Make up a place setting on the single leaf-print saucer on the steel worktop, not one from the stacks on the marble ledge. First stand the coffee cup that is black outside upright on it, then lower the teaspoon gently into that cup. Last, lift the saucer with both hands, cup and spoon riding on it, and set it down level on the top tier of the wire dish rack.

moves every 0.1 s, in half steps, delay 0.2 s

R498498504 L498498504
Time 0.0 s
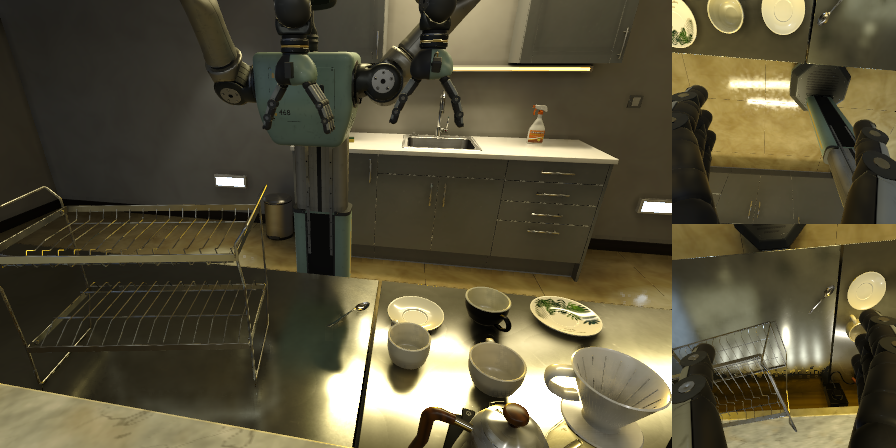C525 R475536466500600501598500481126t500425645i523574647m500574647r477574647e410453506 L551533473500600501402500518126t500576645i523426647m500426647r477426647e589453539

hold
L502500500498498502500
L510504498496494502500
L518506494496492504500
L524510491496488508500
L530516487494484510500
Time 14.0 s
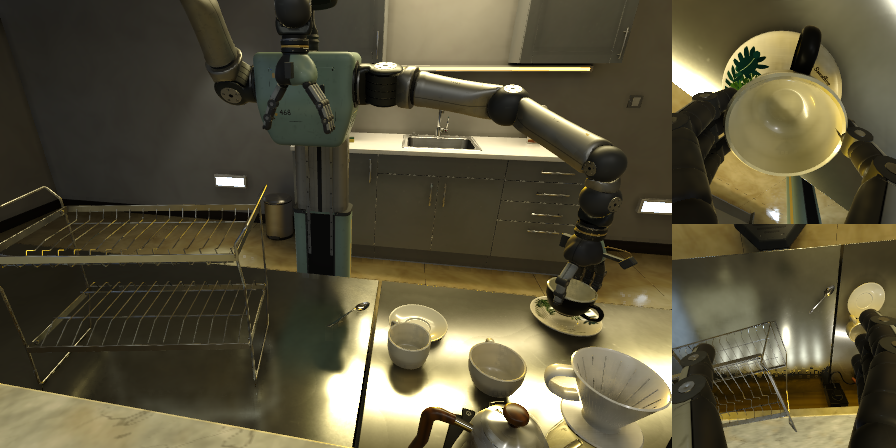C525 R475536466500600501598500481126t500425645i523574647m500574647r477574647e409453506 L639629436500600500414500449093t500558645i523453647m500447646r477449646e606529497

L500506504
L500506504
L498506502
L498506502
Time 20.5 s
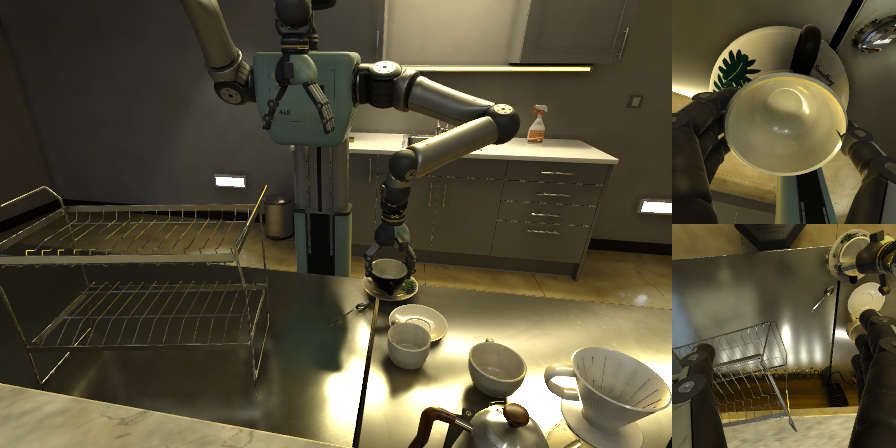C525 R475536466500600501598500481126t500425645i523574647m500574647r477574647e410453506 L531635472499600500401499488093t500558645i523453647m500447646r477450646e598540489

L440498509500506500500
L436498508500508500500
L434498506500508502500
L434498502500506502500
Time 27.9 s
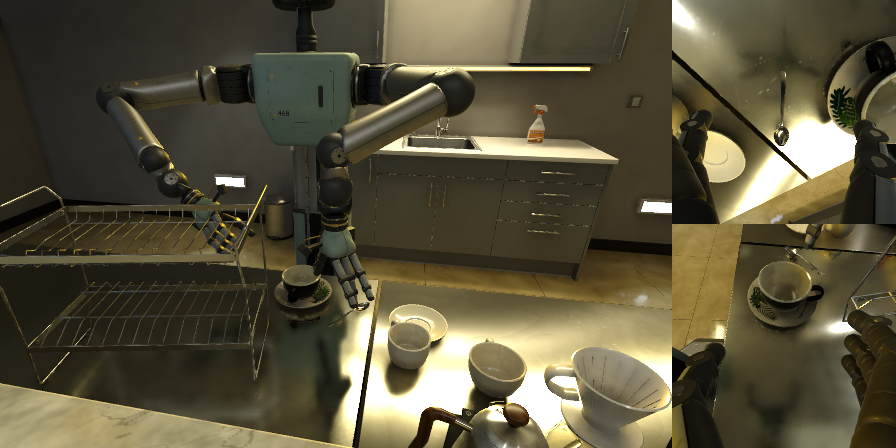C525 R431615474576561478484485402111t500435645i523564647m500564647r477564647e333528538 L498622434501600499442501581126t500576645i523398629m500426647r477397629e559517459

L502502502498492498500t500492500m500508500
L500502502t500490500m500510500
L500504502500498500500t500490499m500510499
L502506502t500491499m500510499
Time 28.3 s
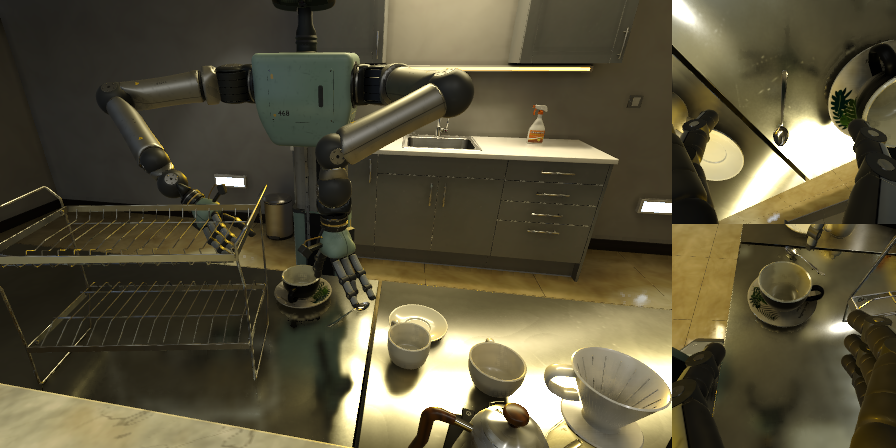C525 R431615474577561478484485402111t500435645i523564647m500564647r477564647e333528538 L498623434502600498439502579115t500568646i523397629m500435647r477397629e558518459

L502508502t500493499m500510499
L502510502t500494500m500511500
L502512502t500494500m500511500
L502512502t500493500m500511496
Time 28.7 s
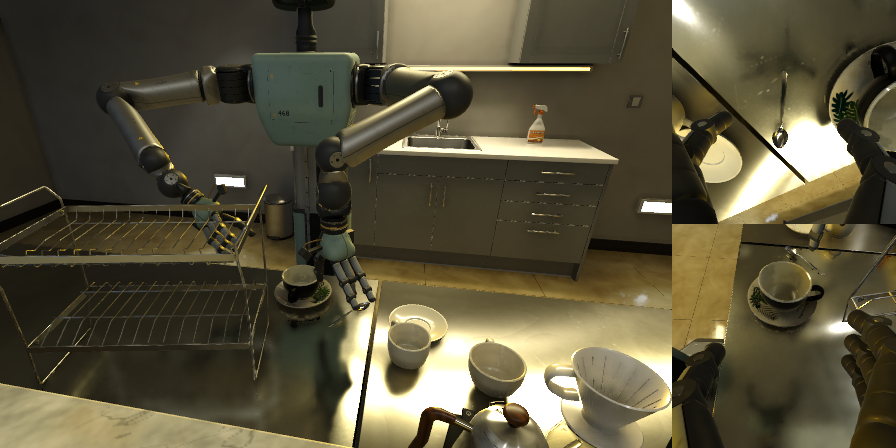C525 R431615474576561478484485402111t500435645i523564647m500564647r477564647e333528538 L498625434502600499439502579093t500558645i523397629m500448646r477397629e558519458

L502514502t500492500m500511491
L502514502t500491500m500511488
L502514502t500491498m500510488
L504516502t500491494m500510492
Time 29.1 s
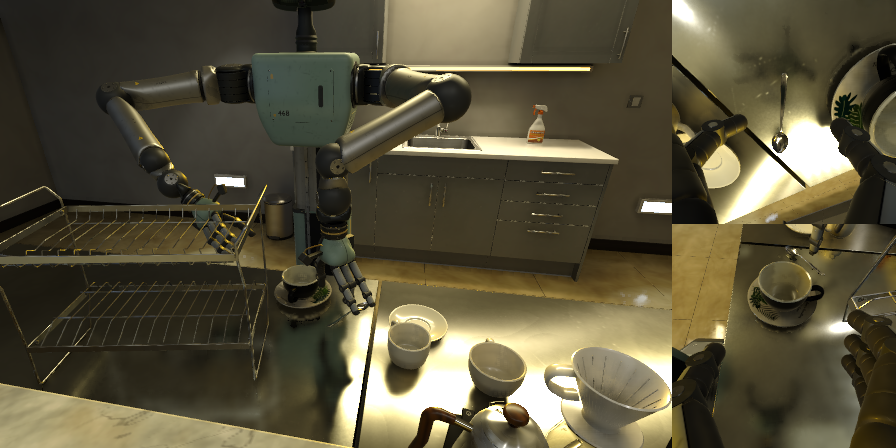C525 R431615474576561478484485402111t500435645i523564647m500564647r477564647e333528538 L498628434502600499439502579070t500551645i523397629m500463638r477397629e557521458

L504518502t500491491m500510496
L502518502t500491489m500509499
L502518502t500491488m500505500
L502518502t500490492m500504500
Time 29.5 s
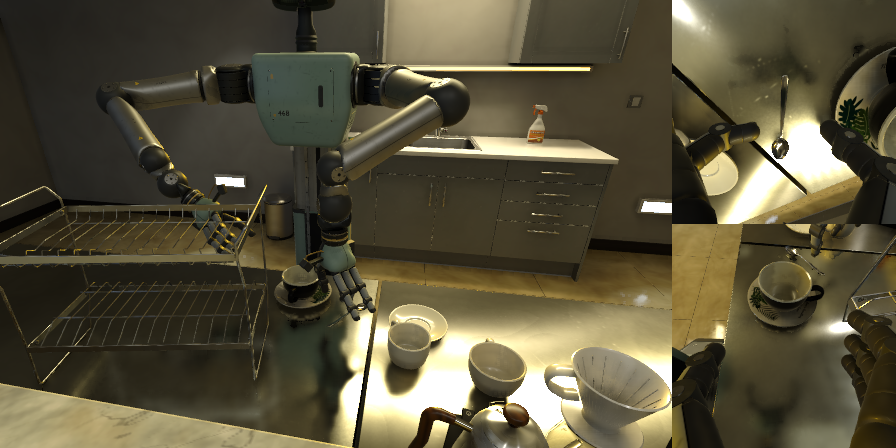C525 R431615474576561478484485402111t500435645i523564647m500564647r477564647e333528538 L498632434502600499439502579046t500539637i523397629m500475630r477397629e556523458

L502520502t500492496
L504520502t500493499
L504520502t500494500
L502518502m500501500
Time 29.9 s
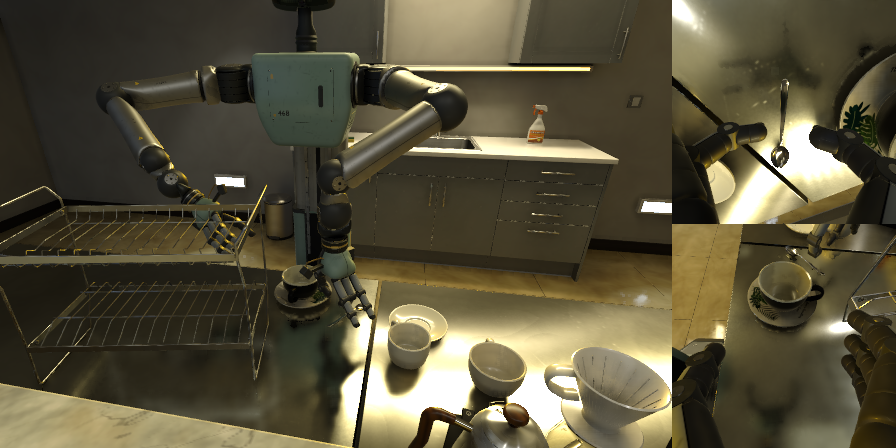C525 R431615474576561478484485402111t500435645i523564647m500564647r477564647e333528538 L498637434502600499439502579032t500529628i523397629m500479630r477397629e556526458

L502518502t500496499i500501501m500504498r500501501
L502518502t500498500i500500499m500500501r500500499
L502516502t500499500i500500499m500501500r500501500
L502516502t500499501i500499499m500498501r500499499
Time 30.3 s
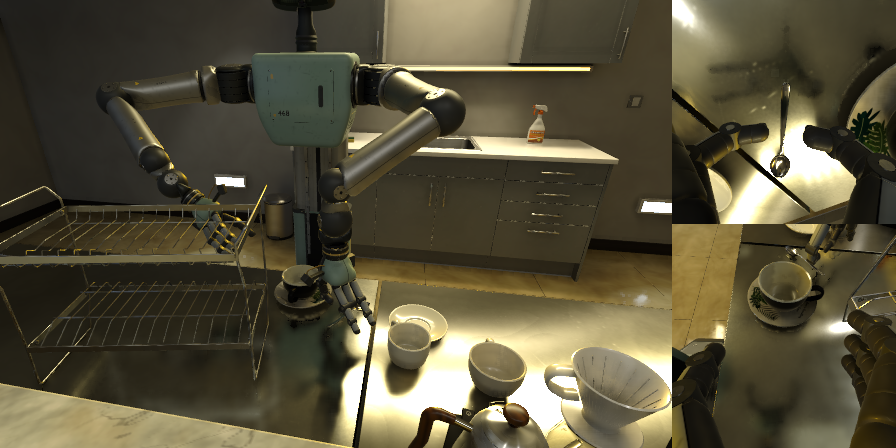C525 R431615474576561478484485402111t500435645i523564647m500564647r477564647e333528538 L499641434502600499439502579025t500524628i523398630m500481630r477398630e555529458

L502516502
L502516502t500499500i500497498r500497498
L502514502i500497497r500496497
L502512502i500498498r500498498
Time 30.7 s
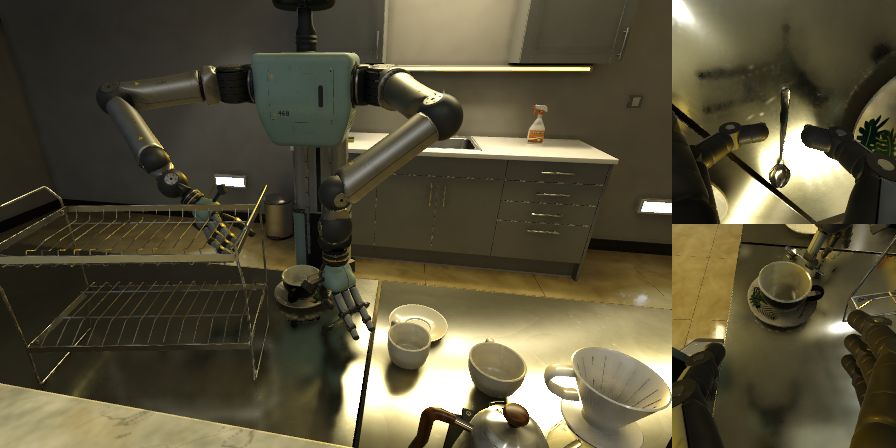C525 R431615474576561478484485402111t500435645i523564647m500564647r477564647e333528538 L499645434502600499439502579026t500523629i523399631m500479631r477399631e554531458

L502510502
L502510502r500499499
L502510502
L502508502
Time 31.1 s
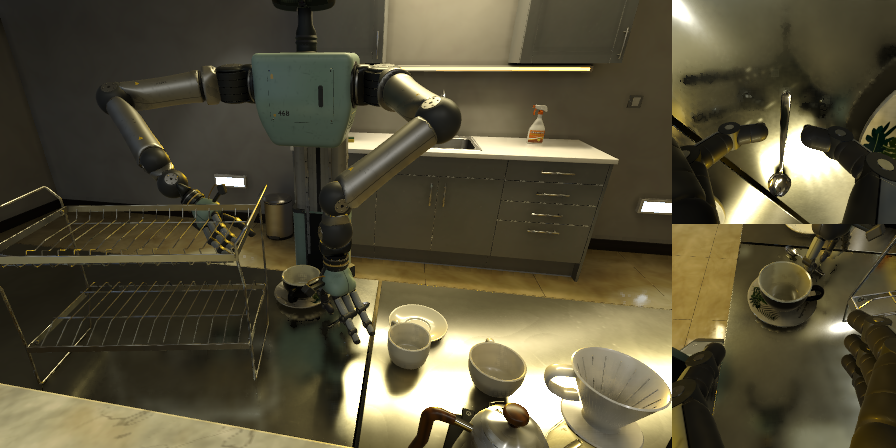C525 R431615474576561478484485402111t500435645i523564647m500564647r477564647e333528538 L499648434502600499439502579026t500523629i523397629m500479631r477399631e553532458

L502504502
L502502502
hold
L502500502
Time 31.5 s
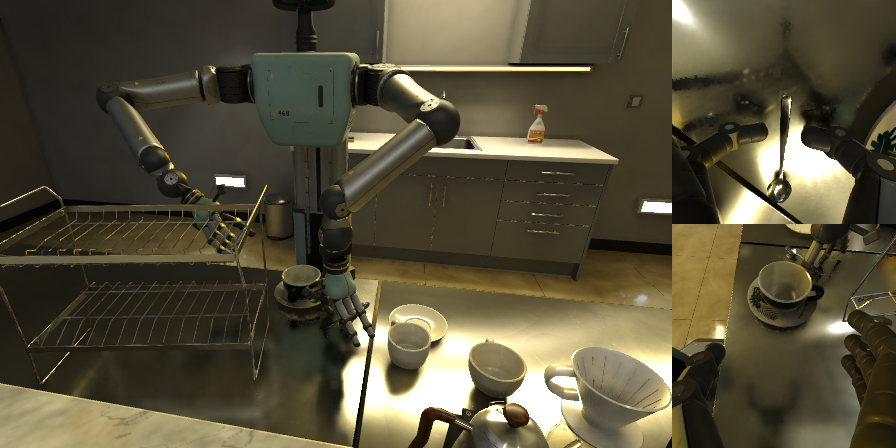C525 R431615474577561478484485402111t500435645i523564647m500564647r477564647e333528538 L499649434502600499439502579026t500523629i523397629m500479631r477399630e553533458

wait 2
L500500502
L498504500500498502500
L498508500
L500510500
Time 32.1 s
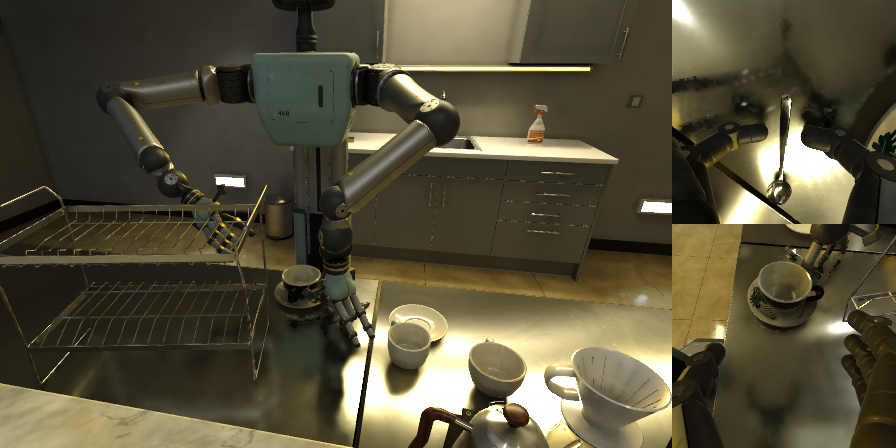C525 R431615474577561478484485402111t500435645i523564647m500564647r477564647e333528538 L498650434501600499439502579026t500523629i523397629m500479631r477399630e553534458

L502510502
L502498502
hold
hold
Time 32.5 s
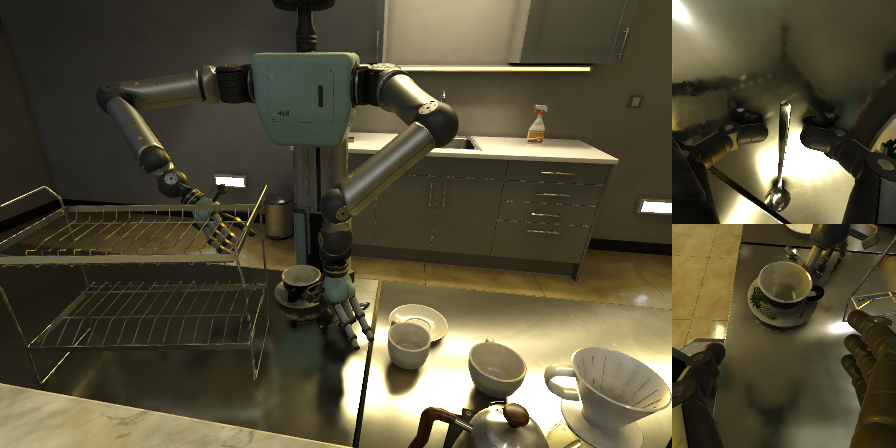C525 R431615475576561478484485402111t500435645i523564647m500564647r477564647e333528538 L498651434501600499438502579026t500523628i523397629m500479630r477399630e552535458

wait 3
Lt500499500m500502500r500499499
Lt500495500m500505500
hold
Lm500505500
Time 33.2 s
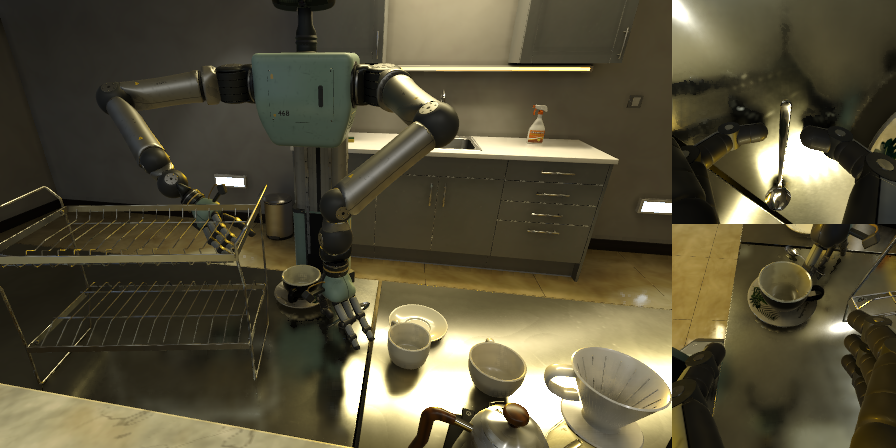C525 R431615474577561478484485402111t500435645i523564647m500564647r477564647e333528538 L498651434501600499438502579025t500523629i523397629m500480631r477399630e553534458

Lt500497500m500505500
Lt500497500m500505500
Lt500497500m500505500
Lt500496500m500505500
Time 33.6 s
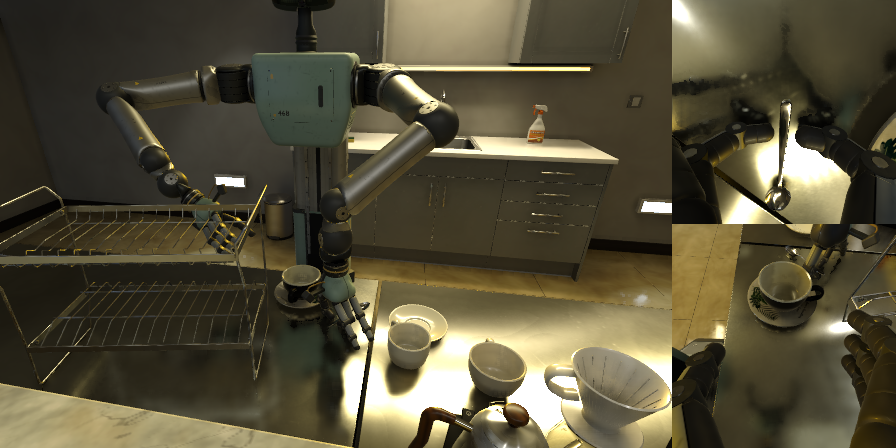C525 R431615474577561478484485402111t500435645i523564647m500564647r477564647e333528538 L498651434501600499438502579014t500518629i523397629m500486631r477399631e553534458

Lt500496500m500505500
Lt500496500m500505500
Lt500496500m500505500
Lt500501500m500501500
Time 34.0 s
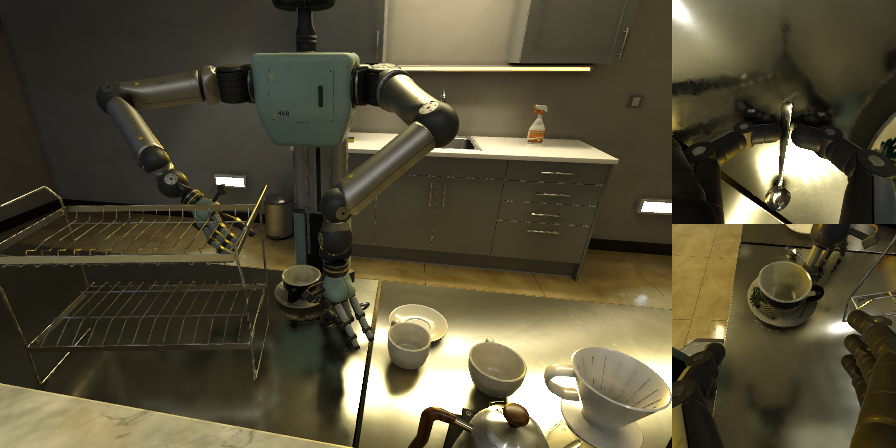C525 R431615474577561478484485402111t500435645i523564647m500564647r477564647e333528538 L498651434501600499438502579005t500514629i523397629m500491631r477399631e553534458

Lt500498498i500502501m500505497r500499499
L502502502i500505504m500505496r500501501
Lt500496498i500506505m500506497r500502502
Li500504503m500505498r500502502
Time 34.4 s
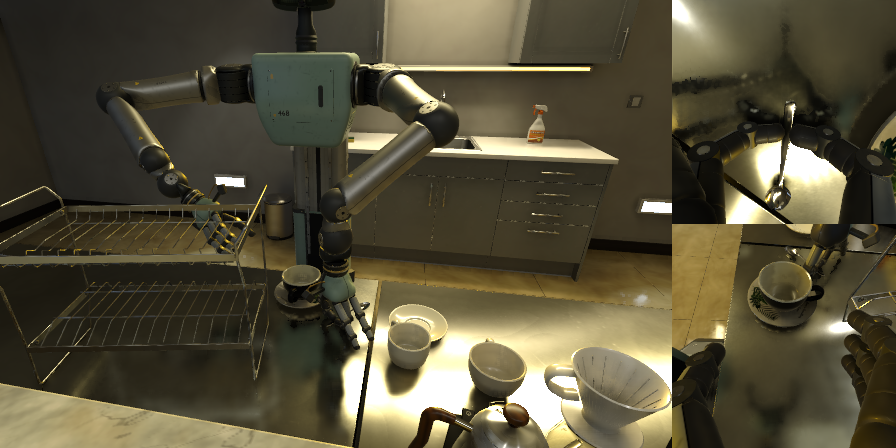C525 R431615474577561478484485402111t500435645i523564647m500564647r477564647e333528538 L498651434501600499438502579003t500514629i523399630m500493630r477400631e553534458

Li500504503r500502502
Li500505504
Li500504503
hold
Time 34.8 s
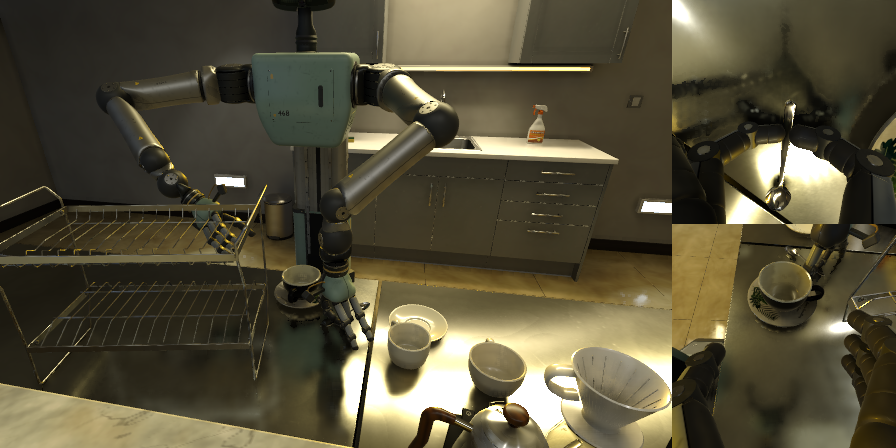C525 R431615474577561478484485402111t500435645i523564647m500564647r477564647e333528538 L498651434501600498438502579002t500514629i523404634m500493631r477402633e552534458

hold
L502492502
L502486504i500504503r500501501
L502478502
L502470502
L500458502
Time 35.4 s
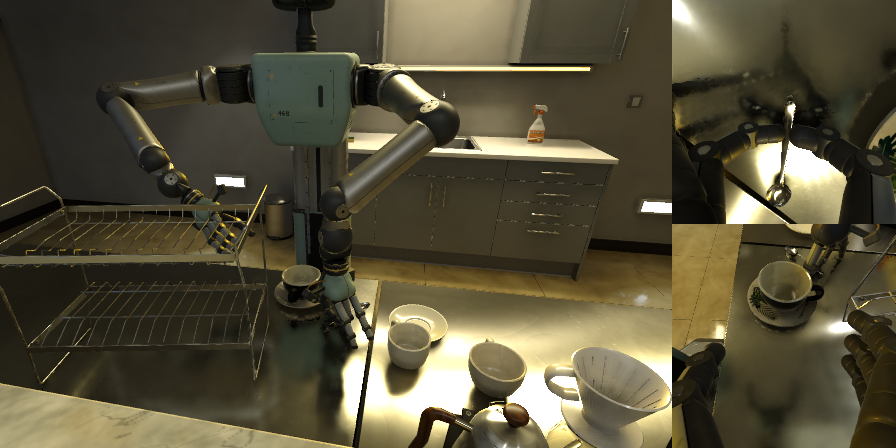C525 R431615474577561478484485402111t500435645i523564647m500564647r477564647e333528538 L498649434501600499438502579002t500513629i523407636m500494631r477402634e553533458

L500448502
L502442500
L502440500
L502442502
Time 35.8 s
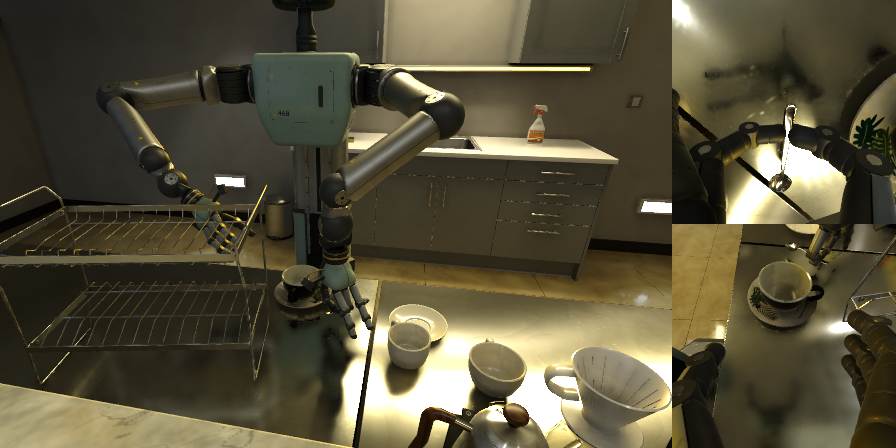C525 R431615474577561478484485402111t500435645i523564647m500564647r477564647e333528538 L498640434501600498438502579001t500513629i523408637m500494630r477403634e556527458

L502446502
L500454502
L502468502
L502484502
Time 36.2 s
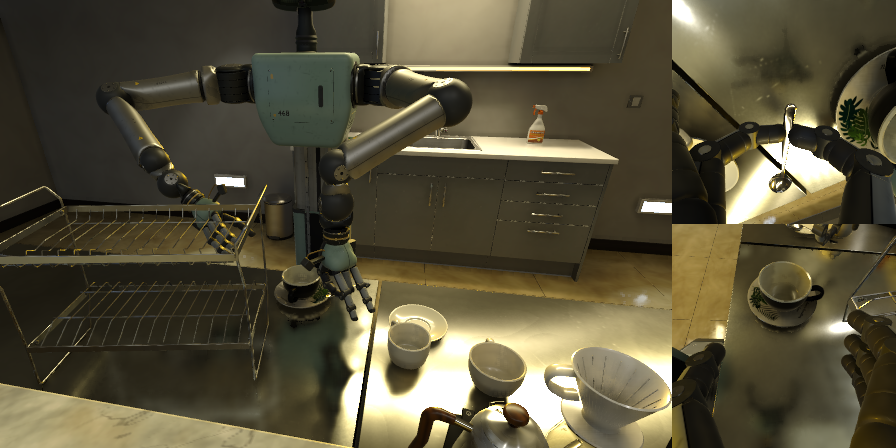C525 R431615474577561478484485402111t500435645i523564647m500564647r477564647e333528538 L498627434501600498438502579001t500513629i523408637m500494630r477403634e559521459

hold
hold
hold
L494494506498496502500
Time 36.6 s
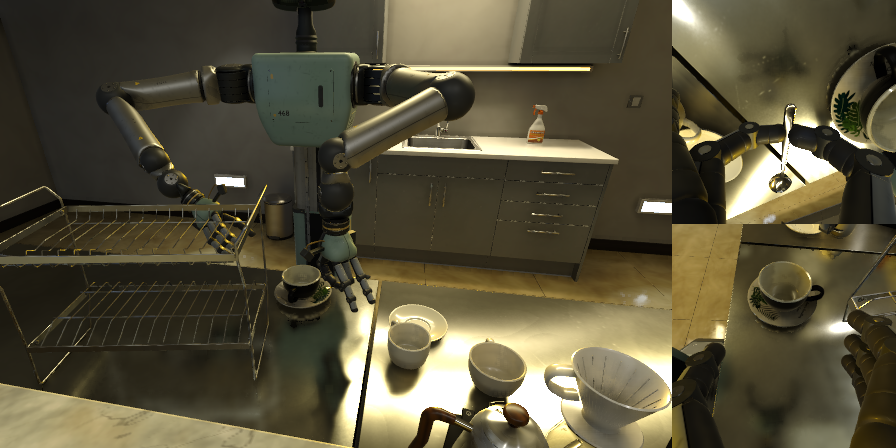C525 R431615474576561478484485402111t500435645i523564647m500564647r477564647e333528538 L498625434501600499438502579001t500513629i523408637m500494630r477403634e559520459

L486486512494490504500
L478478517490486508500
L473474521486482510500
L469472523484478510500
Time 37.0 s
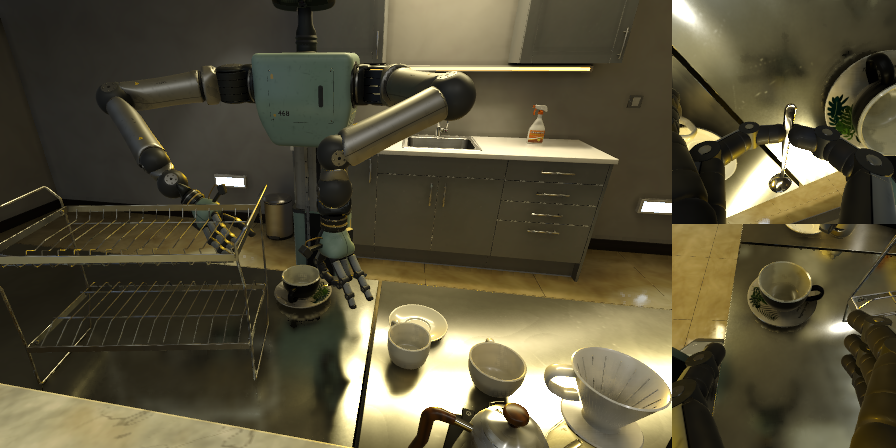C525 R431615474577561478484485402111t500435645i523564647m500564647r477564647e333528538 L494621436497600493432503573001t500513629i523408637m500494630r477403634e560519459

L465472525484476512500
L463476523484474512500
L465482521484474512500
L464486519482476512500
